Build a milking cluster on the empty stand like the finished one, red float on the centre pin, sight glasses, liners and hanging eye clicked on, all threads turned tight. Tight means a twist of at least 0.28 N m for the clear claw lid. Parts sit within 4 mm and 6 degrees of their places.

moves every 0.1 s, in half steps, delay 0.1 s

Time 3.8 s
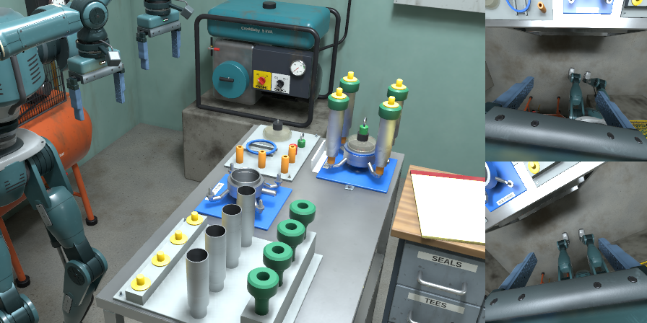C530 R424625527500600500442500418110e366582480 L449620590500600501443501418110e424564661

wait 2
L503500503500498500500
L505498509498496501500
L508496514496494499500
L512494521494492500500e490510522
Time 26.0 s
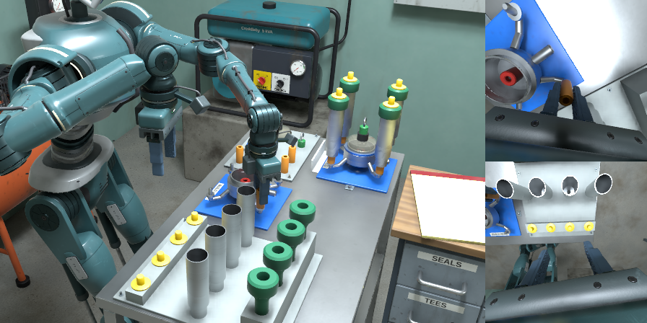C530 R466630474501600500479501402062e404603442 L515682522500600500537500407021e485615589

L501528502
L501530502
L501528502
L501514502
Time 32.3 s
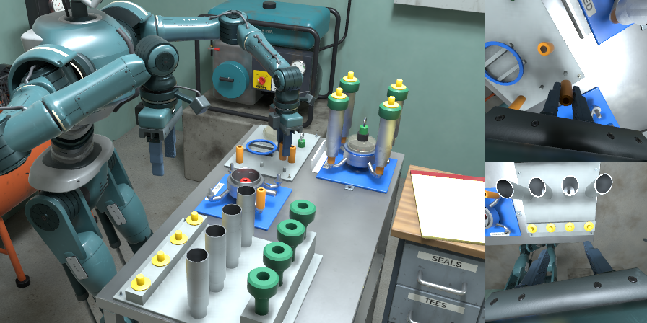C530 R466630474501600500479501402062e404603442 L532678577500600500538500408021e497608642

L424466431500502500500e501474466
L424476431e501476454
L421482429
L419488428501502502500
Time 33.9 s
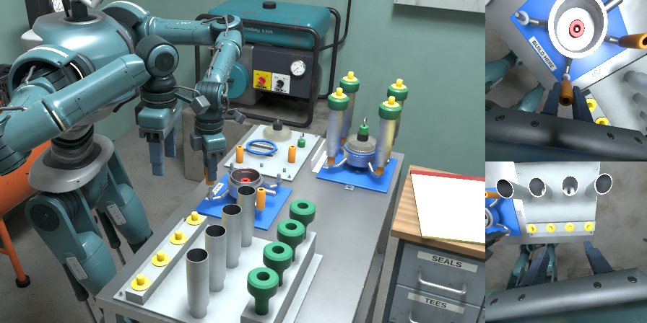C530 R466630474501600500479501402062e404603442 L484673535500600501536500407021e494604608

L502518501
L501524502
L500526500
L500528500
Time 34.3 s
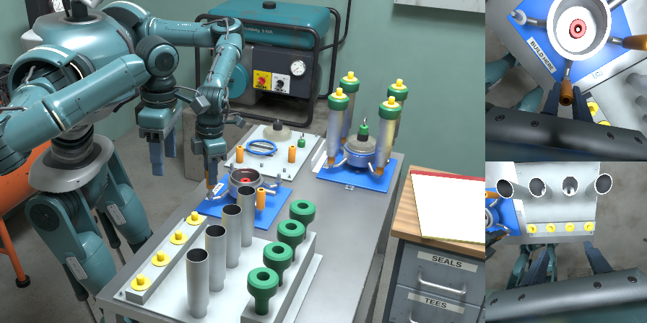C530 R466630474501600500479501402062e404603442 L484677535500600501536501407021e494606608

L500528500
L500526500
L500524500
L500524500
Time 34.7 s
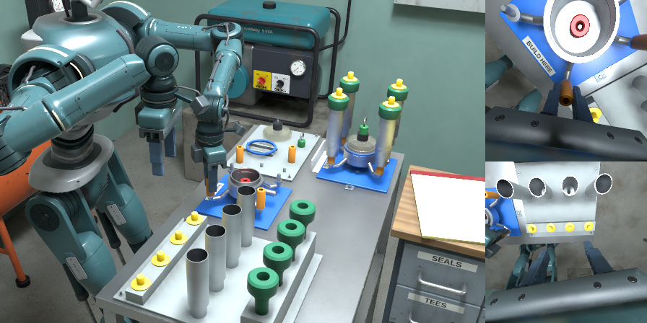C530 R466630474501600500479501402062e404603442 L484682535500600500536500407021e494609607

L500530500
hold
L501528502
L501512502
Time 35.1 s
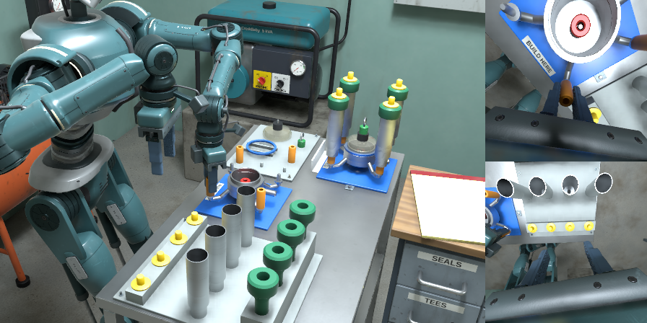C530 R466630474501600500479500402062e404603442 L484682535500600500536500407021e494609607

L500498500e499492498
L500496500
hold
hold
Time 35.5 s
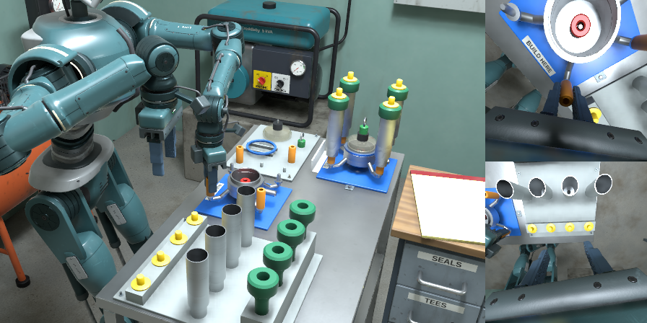C530 R466630474501600500479501402062e404603442 L484682535500600500536500407021e494609607

hold
hold
R500500500 L500500500500500500500
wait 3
L500500500500500500517
hold
hold
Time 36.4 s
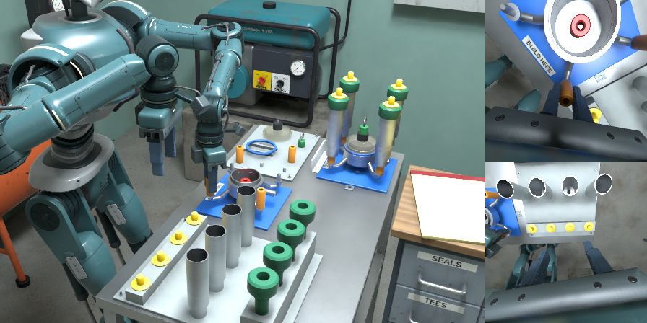C530 R466630474501600500479501402062e404603442 L484682535500600500536500407025e494609607

hold
L500494500
L500474500500502500500
L501452504
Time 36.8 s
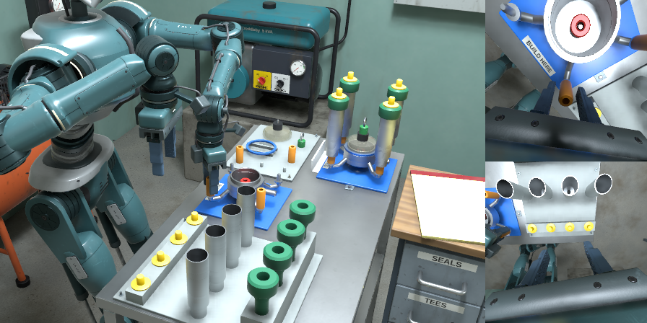C530 R466630474501600500479501402062e404603442 L484682535500600500536500407038e494608607

L503434512
L508434527
L518448555
L528470583e514478583
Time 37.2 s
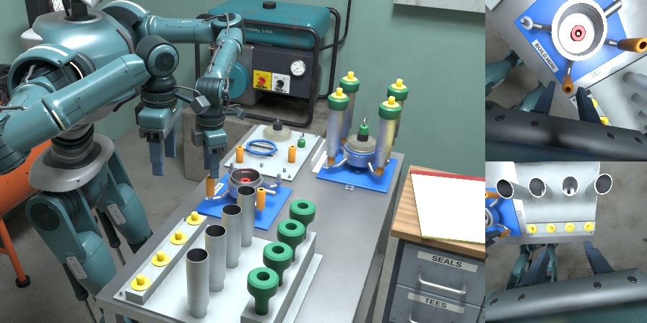C530 R466630474501600500479501402062e404603442 L485670538500600500535500407038e494602611

L531492601500498500500e512488599
L533510607e506496608
L534522609e500504608
L533528607e493510606
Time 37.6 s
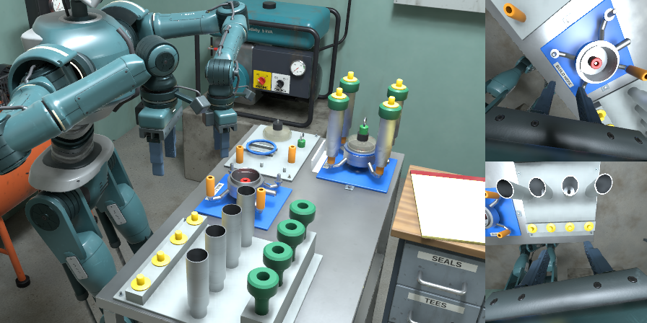C530 R466630474501600500479501402062e404603442 L491667557501600500536499407038e497599631

L533532607e486514604
L533536605e480516597
L531538601501498502500
L528538590
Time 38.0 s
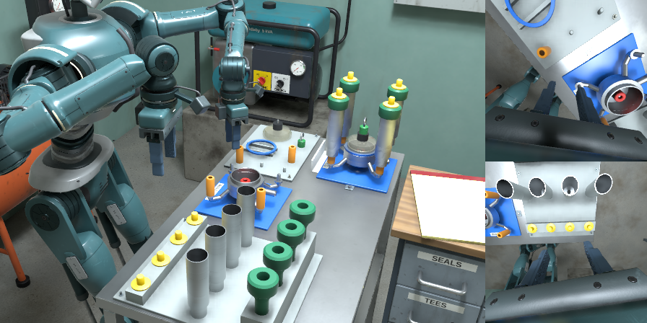C530 R466630474501600500479501402062e404603442 L498673579500600499536499407038e494602652

L518532563
L511522536502500499500
L506510515
hold
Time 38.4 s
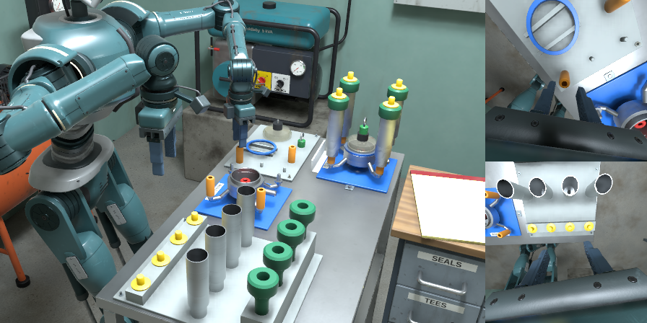C530 R466630474501600500479501402062e404603442 L502680593500600499537500407038e490606664

L500500500
hold
L500504500
L500514500
L498526501
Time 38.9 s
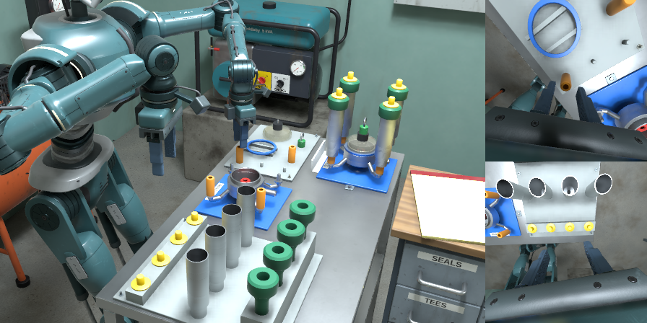C530 R466630474501600500479501402062e404603442 L503681593500600500537500407038e490606665

L498538501
L500542500
L500538500
L500526500e502504493
